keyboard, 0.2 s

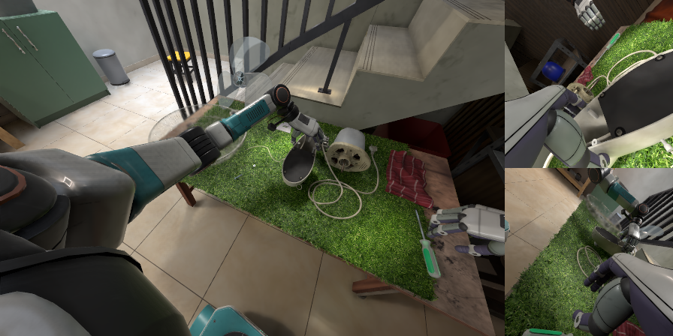R 461 416 121, 0 100 7, -78 -5 63, 42, tips 15 19 122, 21 76 123, 4 76 123, -13 76 120, -28 78 107. L 211 451 486, 24 97 8, -89 18 42, 71, tips 15 -6 122, 21 -95 121, 4 -88 123, -12 -87 120, -28 -88 105. Camera 544, 0 77 64, 100 0 0

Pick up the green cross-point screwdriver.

R> d14 f17 s12 i1 q10 l2 L> x15
